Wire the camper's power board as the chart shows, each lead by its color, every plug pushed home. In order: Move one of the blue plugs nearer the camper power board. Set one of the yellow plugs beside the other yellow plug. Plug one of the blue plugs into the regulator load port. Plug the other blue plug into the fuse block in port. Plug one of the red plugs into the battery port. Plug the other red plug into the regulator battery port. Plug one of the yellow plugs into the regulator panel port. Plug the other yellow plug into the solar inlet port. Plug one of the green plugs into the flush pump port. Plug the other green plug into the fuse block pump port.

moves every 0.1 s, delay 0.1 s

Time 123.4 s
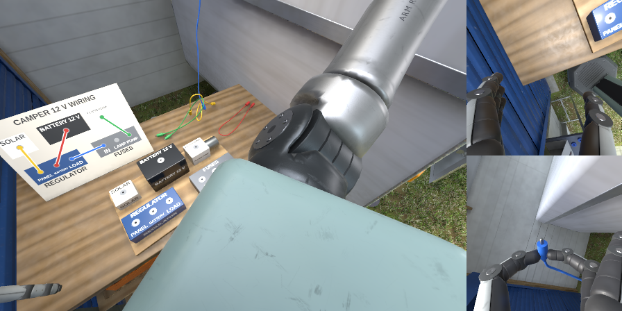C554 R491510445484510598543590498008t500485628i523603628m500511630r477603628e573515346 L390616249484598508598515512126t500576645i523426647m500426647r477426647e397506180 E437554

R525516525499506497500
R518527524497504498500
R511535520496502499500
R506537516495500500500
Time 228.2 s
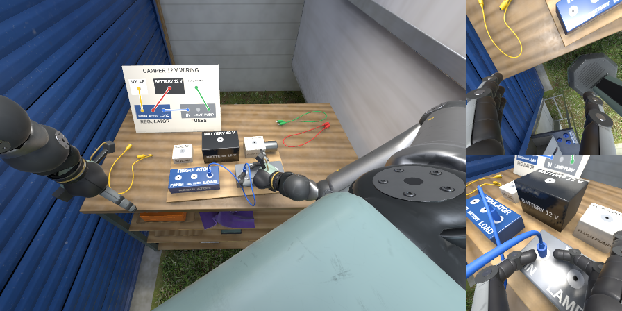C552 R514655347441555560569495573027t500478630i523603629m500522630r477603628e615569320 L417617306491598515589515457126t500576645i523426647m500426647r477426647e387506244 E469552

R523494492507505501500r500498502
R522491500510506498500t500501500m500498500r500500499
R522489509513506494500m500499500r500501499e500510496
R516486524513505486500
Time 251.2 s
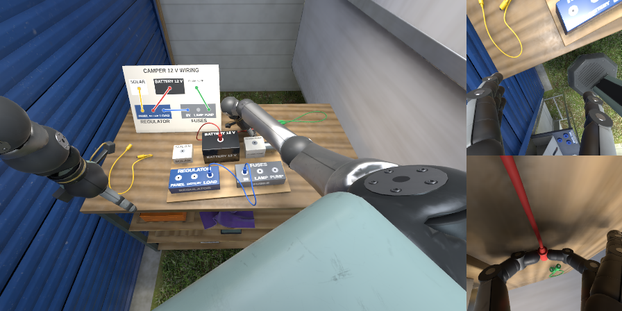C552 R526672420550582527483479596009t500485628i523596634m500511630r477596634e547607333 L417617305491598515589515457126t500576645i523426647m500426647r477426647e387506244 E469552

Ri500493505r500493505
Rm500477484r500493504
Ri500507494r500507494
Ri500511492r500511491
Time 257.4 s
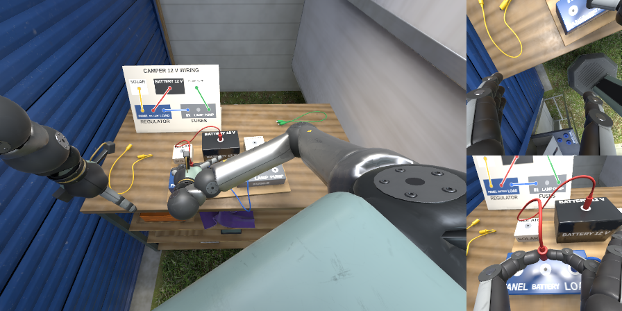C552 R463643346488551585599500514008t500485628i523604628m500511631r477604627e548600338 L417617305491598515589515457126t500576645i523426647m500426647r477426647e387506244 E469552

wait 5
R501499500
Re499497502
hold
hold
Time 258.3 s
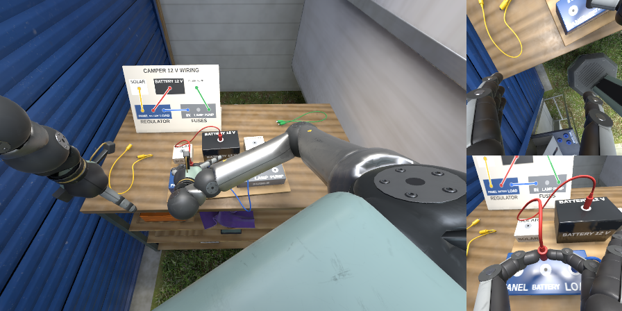C552 R463643346488551585599500514008t500485628i523604628m500511631r477604627e548599339 L417617305491598515589515457126t500576645i523426647m500426647r477426647e387506244 E469552

hold
R501506494505501500500
R502512490509501500500
R502513493507500500500
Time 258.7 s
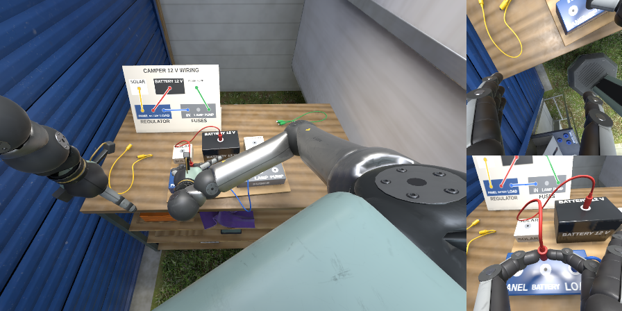C552 R464645345489547588599499513008t500485628i523604628m500511631r477604627e543597340 L417617305491598515589515457126t500576645i523426647m500426647r477426647e387506244 E469552

R501513496503500500500
R501510498
R501509499
R501508499
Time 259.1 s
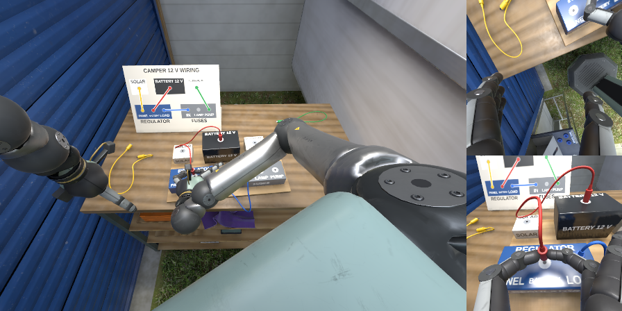C552 R464650344489543590599499513008t500485628i523604628m500511631r477604627e541597339 L417617305491598515589515457126t500576645i523426647m500426647r477426647e387506244 E469552

R501508499
R501507499
R501507498
R501509498
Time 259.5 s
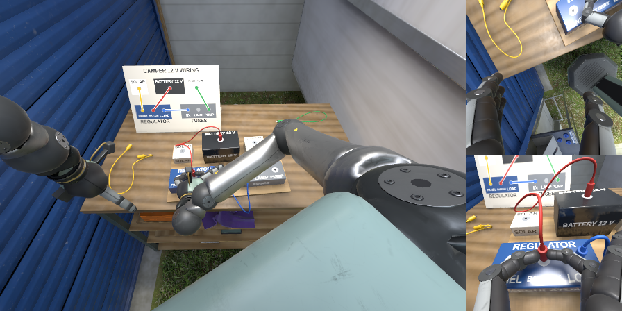C552 R464653344489543590599499513008t500485629i523604628m500511631r477604627e540597339 L417617306491598515589515457126t500576645i523426647m500426647r477426647e387506244 E469552

R501510499
R501511499
R501511499
R501510499
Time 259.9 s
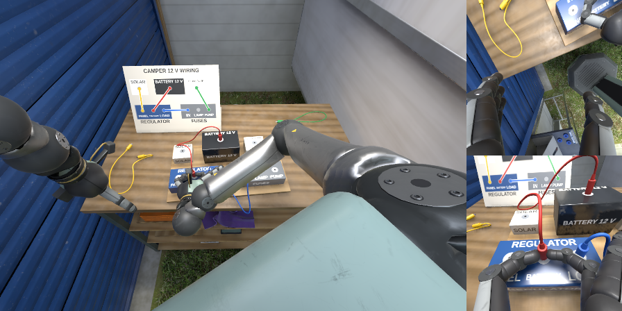C552 R464655344489543590599497513009t500484629i523604628m500511631r477605626e539598339 L417617306491598515589515457126t500576645i523426647m500426647r477426647e387506244 E469552

hold
Rr500496504
Rr500494506
Rr500495506
R501504499500500501500
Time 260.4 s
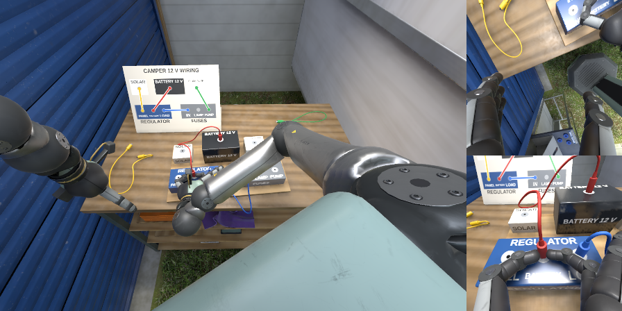C552 R464656344490543590599496513008t500484629i523604627m500510630r477607625e539599339 L417617306491598515589515457126t500576645i523426647m500426647r477426647e387506244 E469552

R501502499500501500500r500489510
R501501499r500491509
R501502499
R501504499
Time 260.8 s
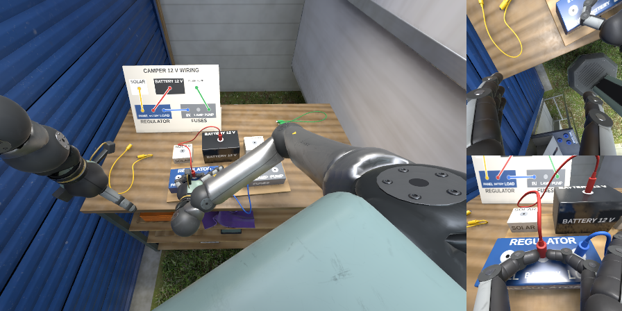C552 R464656343491544590599495512008t500483629i523604627m500510631r477606626e539599338 L417617306491598515589515457126t500576645i523426647m500426647r477426647e387506244 E469552

R501507499
R501509499
R501511499r500499501
Rr500501499
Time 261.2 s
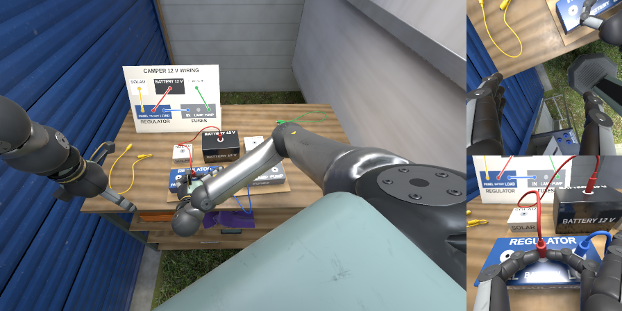C552 R464656344491543590599494513008t500484629i523604627m500510630r477606626e539600338 L417617306491598515589515457126t500576645i523426647m500426647r477426647e387506245 E469552

Rr500501499
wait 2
Li500498499r500498499
Li500491496r500491496
Li500483491r500483491
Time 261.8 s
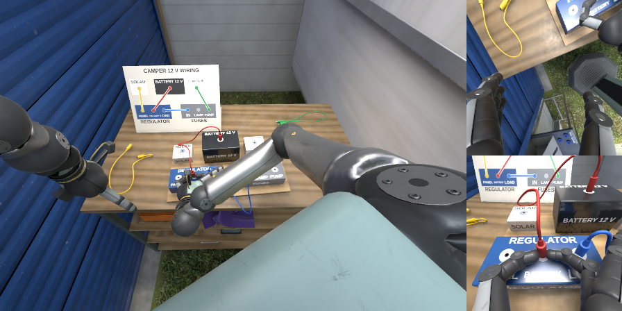C552 R464657344491543590599493513008t500484629i523605627m500510630r477609623e539600338 L417617306491598515589515457126t500576645i523426646m500426647r477426646e387506245 E469552

Li500481489r500481489
Li500480487r500480487
Li500485489r500485490
hold
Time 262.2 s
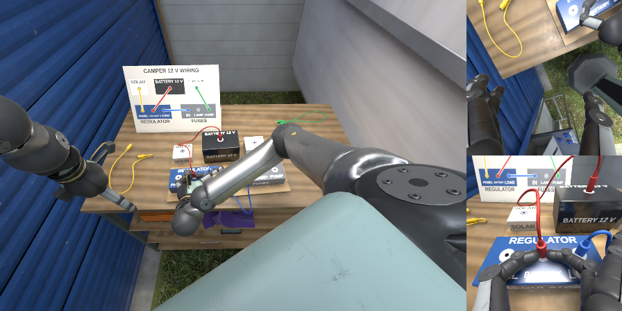C552 R464657344491544590599493513008t500484629i523605627m500510630r477609623e539600338 L417617306491598515589515457126t500576645i523407636m500426647r477407636e387506245 E469552

hold
Lr500499499
R501506498500500502500t500500499i500498501m500506500r500493507 L500500500500496500500t500496500m500504500
R501502499500501501500t500497499m500511500r500492508 L498500500501489499500t500493500m500507500
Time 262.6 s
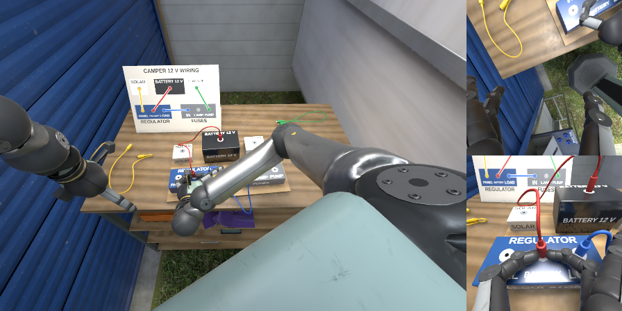C552 R464657344491544590599493513008t500484629i523605627m500510630r477609623e539600338 L417617306491598515590515458126t500576645i523398629m500426647r477399631e387506245 E469552

R501499499500501501500t500494500m500514500r500491508 L496500500502481497500t500490500m500510500
R500498498t500493500i500501499m500510501r500491508 L494500500503474496500t500489500m500510500
R498496493t500496500i500503497m500503500r500492507 L493501500504469496500t500490500m500511500
R495491485500500502500t500499500m500499500r500493506 L492501499504467496500t500492500m500511500
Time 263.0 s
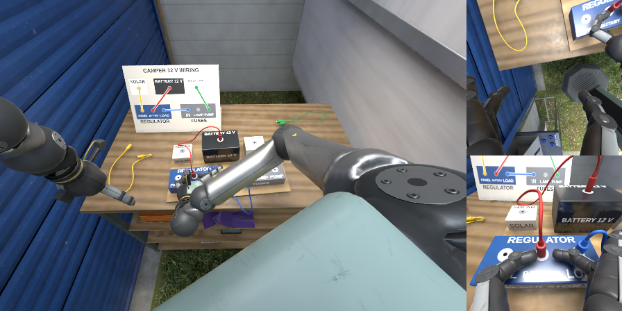C552 R464656343493544589599492512025t500479629i523601631m500522630r477604628e539601337 L415617306491598515599511489109t500565645i523397629m500438647r477399631e384509242 E469552

R493484477498498502500i500503496m500498500e495502498 L491501499504465495500t500494500m500511500e494507497
R492477473494494501500r500494505e502502499 L491502499504465495500t500495500m500511500e494506497
R491471474492491503500i500503497 L491502499504465495500t500494499m500511498e493507497
R492465479491491505500r500501499 L492501500504464495500t500493499m500511494
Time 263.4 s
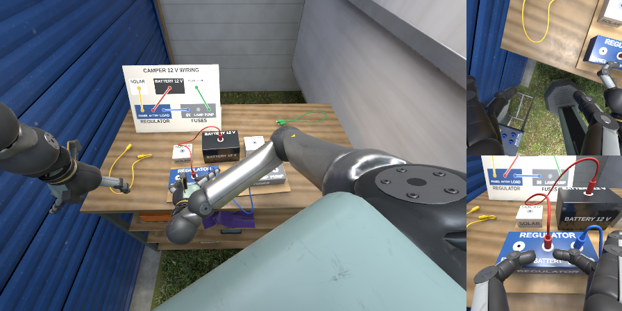C552 R462650335488548587598493517024t500478629i523600631m500520630r477599632e539602336 L412618306490598516594504534091t500558646i523397629m500449647r477399631e382511241 E469552

R492459491493493509500r500504497 L493501500504465495500t500492499m500511490
R491453505496496514500r500505496 L493501500504465495500t500491500m500511487
R491453516499499517500 L492501500505465495500t500491497m500511489
R493453524501501518500 L491502500505464495500t500491494m500510493e495507497
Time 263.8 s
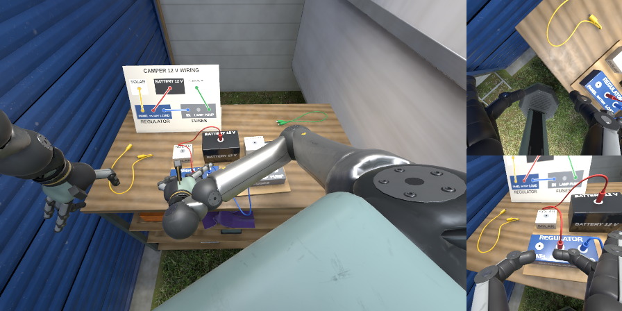C552 R457631332470554579595512527023t500479629i523600631m500520630r477602630e547598339 L407619306490598516557492582066t500549645i523397629m500466635r477399631e378516239 E469552

R498458529503503515500 L492502500504465495500t500491491m500510497e496506498
R505462534505503511500e519474513 L492501500504465494500t500491488m500506499e495507497
R512469538506503505500e523474511 L492501500504465494500t500490488m500505499
R517474541508504501500e525474509 L492501500505465495500t500490492m500505500
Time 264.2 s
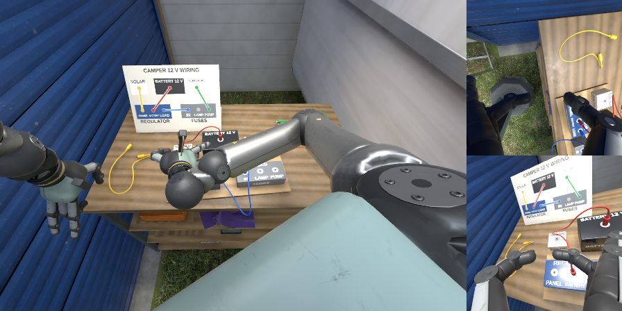C552 R456613346464543583592529525023t500479629i523601631m500520630r477602629e555588345 L403620306489598517506484598044t500537635i523397629m500475631r477399631e376518237 E469552

R521479543509504498500e526476506 L492501500505465495500t500492496m500505500
R524483544510504495500e525475505 L492501499504464494500t500493499
R526487543511504493500e523475504 L492501499504464494500t500494500
R527489543511505492500e520472503 L492501499505465494500t500493501
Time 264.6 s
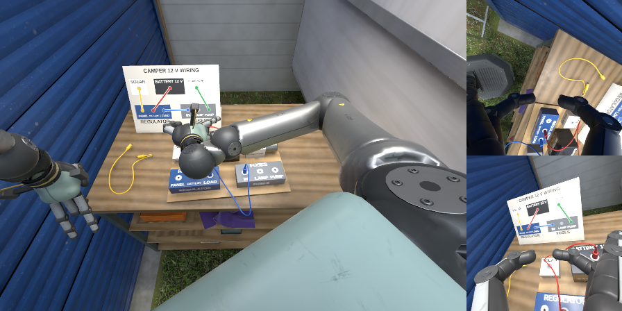C552 R465605365471533590595522523023t500479629i523601631m500520630r477602629e566577347 L399621306489598517453479586030t500528628i523397629m500480631r477399631e374521235 E469552

R526491541510505492500 L492501500505465494500t500495500
R524491538509504493500 L491501500505465494500t500496500
R521492532507504494500 L491502499504465494500t500500499i500501501m500503499r500499499
R517493525506503495500 L491501499504465494500t500498498i500504503m500506497r500501501
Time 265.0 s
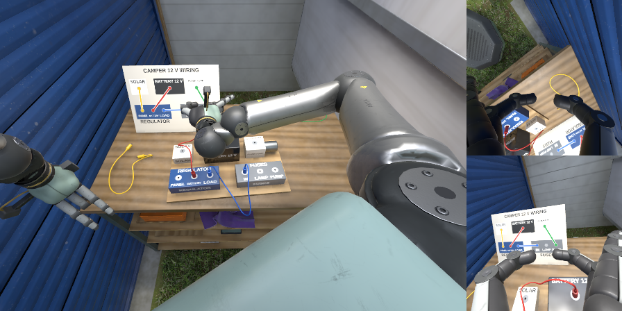C552 R476600383480522595598508519023t500479629i523601631m500520630r477602629e572564348 L395621307488598518415481548024t500523629i523397629m500481631r477399631e371525232 E469552

R510496515504502497500 L492501500505465494500t500499500i500500501m500499500r500498498e497506498
R504498506 L492501500505465494500m500498501e497506498
R501500499 L492501499505465494500i500498498e497506498
L491501499505465494500e497507497
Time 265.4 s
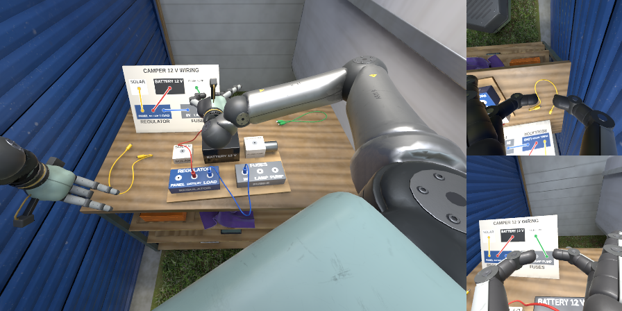C552 R480599389483518597598503517023t500479629i523601631m500520630r477602629e572561349 L391622307488597519401488497022t500522629i523398630m500482630r477399631e370528231 E469552

L491501499505465494500r500497497e497507497
L492501499505465493500e497508497
L492501500505466493500e497507498
L492501500505468494500
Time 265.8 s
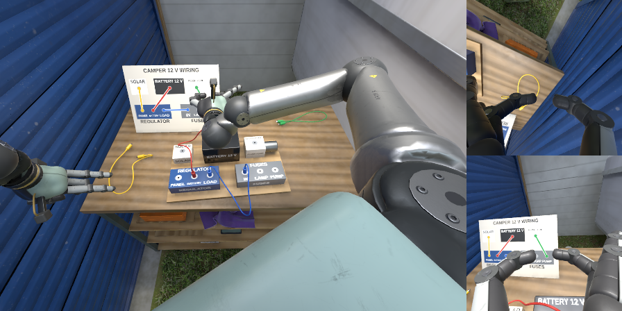C552 R480599389483518597599504517023t500479629i523601631m500520630r477602629e572561349 L387623307488597519416500446023t500522629i523398629m500481631r477399631e368530229 E469552

L494501499504473495500
L495501499503479496500
L497500499502487498500
hold
